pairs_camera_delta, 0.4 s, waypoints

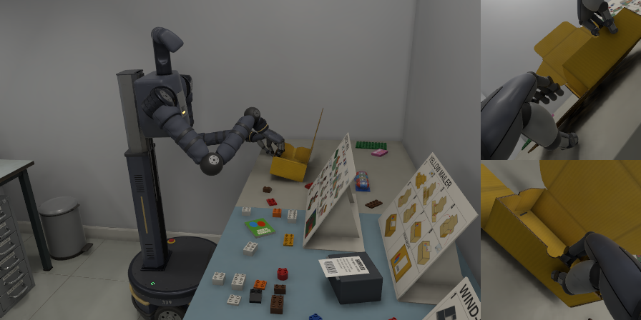R 160 -22 1810, 2 93 37, 100 0 -3, 0, tips 18 42 123, 22 54 125, 8 52 125, -12 49 121, -27 49 109. L 175 -57 2033, 70 70 -17, -38 56 74, 68, tips 15 -5 124, 21 -88 126, 4 -88 125, -13 -88 122, -28 -91 109. Base. Camera 726, -5 -93 -36

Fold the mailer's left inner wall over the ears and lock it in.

R: position x=-1 y=+1 z=+0 rotation rx=-0.3 ry=+0.0 rz=-0.2 thumb thumb_x=+2 thumb_y=+38 thumb_z=-24 index index_x=-3 index_y=-26 index_z=-14 middle middle_x=-3 middle_y=-11 middle_z=-7 ring ring_x=+0 ring_y=-4 ring_z=-1 little little_x=+0 little_y=-1 little_z=+0 | L: position x=+19 y=+2 z=-1 grip=+1 thumb thumb_x=+0 thumb_y=+0 thumb_z=+0 index index_x=+0 index_y=-1 index_z=+0 middle middle_x=+0 middle_y=+0 middle_z=+0 ring ring_x=+0 ring_y=+0 ring_z=+0 little little_x=+0 little_y=+0 little_z=+0 | base forward=+0 left=+0 turn_left=+0.0
